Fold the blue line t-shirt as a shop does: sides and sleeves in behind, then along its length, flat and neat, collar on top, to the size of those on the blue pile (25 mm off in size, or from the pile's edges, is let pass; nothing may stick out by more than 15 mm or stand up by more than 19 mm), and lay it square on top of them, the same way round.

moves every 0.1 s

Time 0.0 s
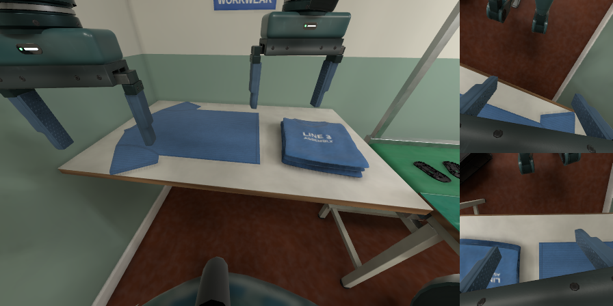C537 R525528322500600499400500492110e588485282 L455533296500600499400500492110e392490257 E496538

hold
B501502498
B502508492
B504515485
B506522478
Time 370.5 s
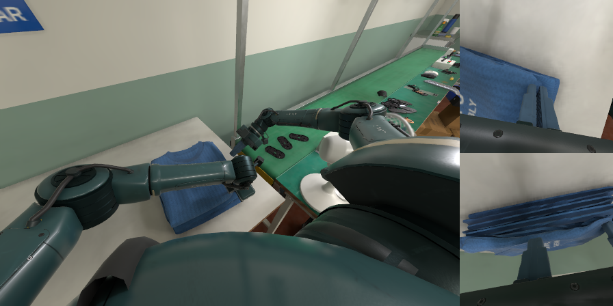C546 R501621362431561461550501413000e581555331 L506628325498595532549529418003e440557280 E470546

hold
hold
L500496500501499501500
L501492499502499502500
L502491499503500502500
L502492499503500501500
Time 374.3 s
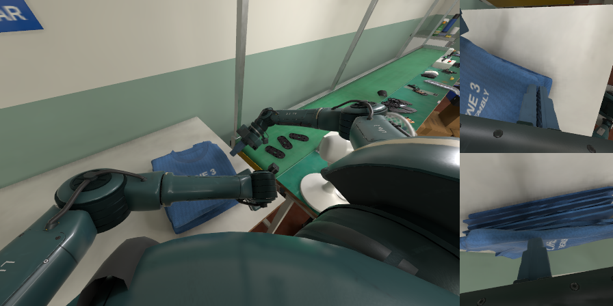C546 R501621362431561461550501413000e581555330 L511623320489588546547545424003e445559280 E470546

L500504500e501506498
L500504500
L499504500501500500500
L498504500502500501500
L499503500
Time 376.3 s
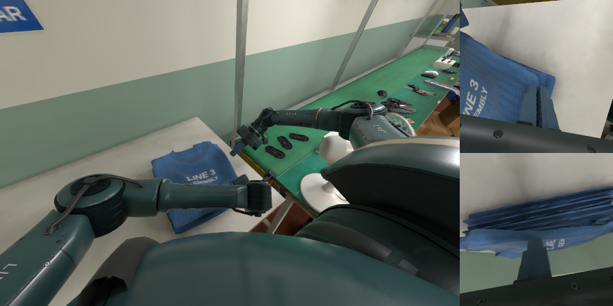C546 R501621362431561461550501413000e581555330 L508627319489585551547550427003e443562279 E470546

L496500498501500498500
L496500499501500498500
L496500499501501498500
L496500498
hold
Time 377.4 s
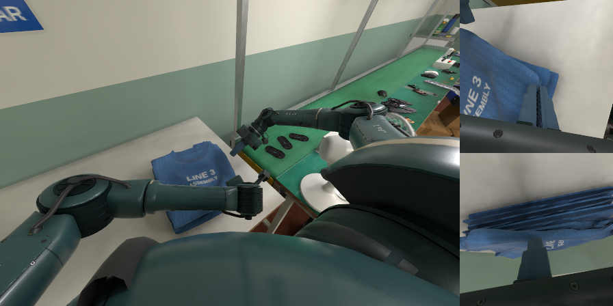C546 R501621362431561461550501413000e581555330 L506625319493585552548549427003e438561279 E470546

L501492501499500499500
L501494502499500499500
L501496502498500499500
L503499502498500500500
L504500502499500502500
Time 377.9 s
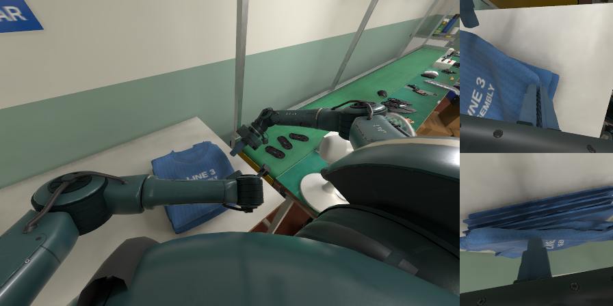C546 R501621362431561461550501413000e581555330 L506622319494586550549546426003e438560279 E470546

L506500503499500502500
L507500503499499502500
L506501502499499502500
L504501501499500502500
L502501501
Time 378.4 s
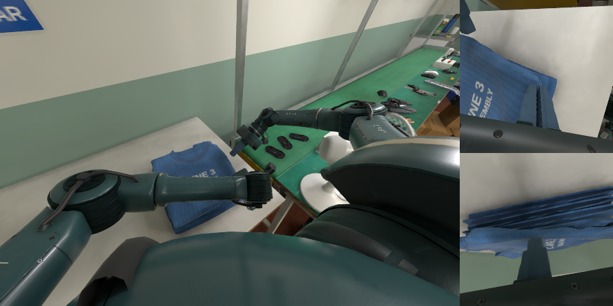C546 R501621362431561461550501413000e581555330 L509623321490587548547547425003e443559280 E470546

L501501500501500501500
L500503500501499501500
L500504500501499501500
L499505500501500501500
L499506499501500501500
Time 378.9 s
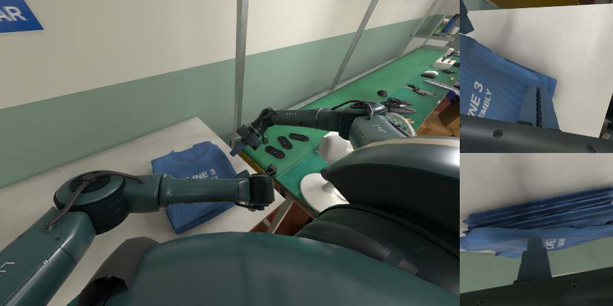C546 R501621362431561461550501413000e581555330 L509624321488586549547549426003e444560280 E470546

L499507499
L499507499500500501500
hold
hold
hold
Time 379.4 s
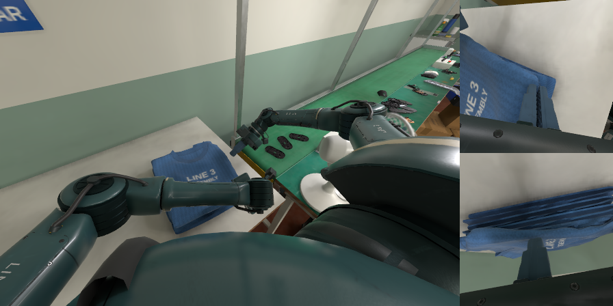C546 R501621362431561461550501413000e581555330 L509627321487586550546550426003e445561279 E470546

L500500500500500500514
hold
hold
hold
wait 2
L500499501
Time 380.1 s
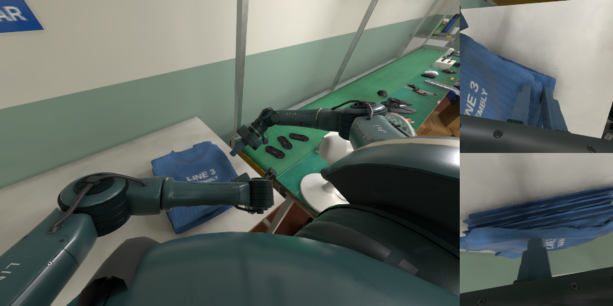C546 R501621362431561461550501413000e581555330 L509627321487586550546550426017e445561279 E470546

L499498501
L500496500
L501495498499500499500
L502494496497500499500
L502493495497500499500
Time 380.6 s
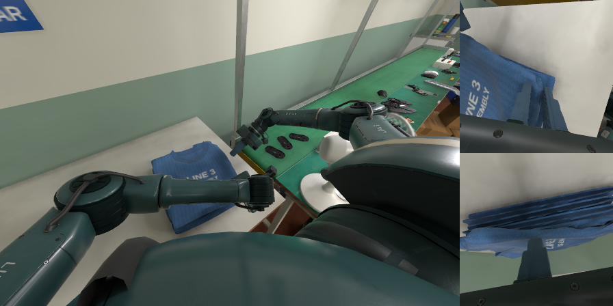C546 R501621362431561461550501413000e581555330 L509624320488587547547547425017e444560280 E470546

L502491495497500498500
L501490496497500498500
L501490498496500498503
L500490499494501497500
L498489500493501496503
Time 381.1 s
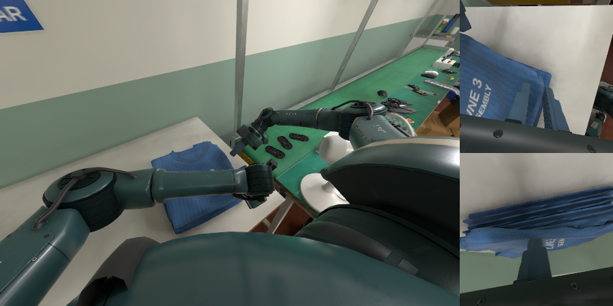C546 R501621362431561461550501413000e581555330 L510619318492591540548539421023e442558280 E470546

L497488501492501495500
L496488503492501495500
L494487505492500496500
L492486506492500496505
L491485507492501495500
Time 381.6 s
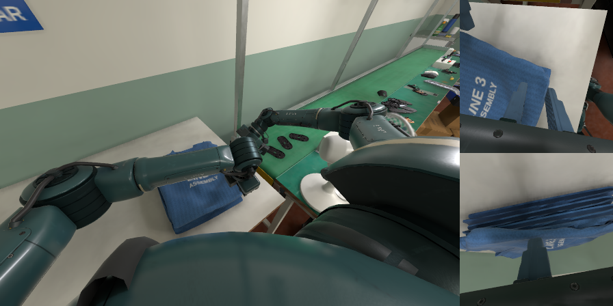C546 R501621362431561461550501413000e581555330 L507611320501597526550522416028e437556280 E470546

L490484508492501495500
L488484509492501495500
L491487507494501496500
L495494504497500498500
L499499501499500500503
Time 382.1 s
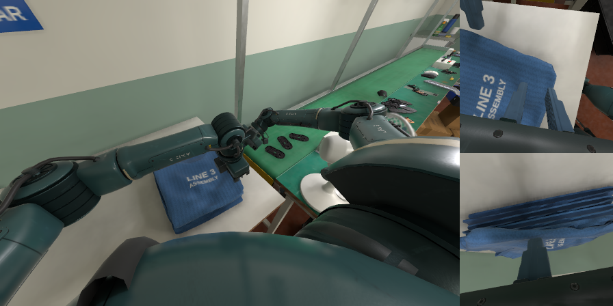C546 R501621362431561461550501413000e581555330 L503605324508598516550510414028e432554280 E470546

hold
hold
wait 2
L488498500500507502500
L477495500499514503500
L471494501499517503500
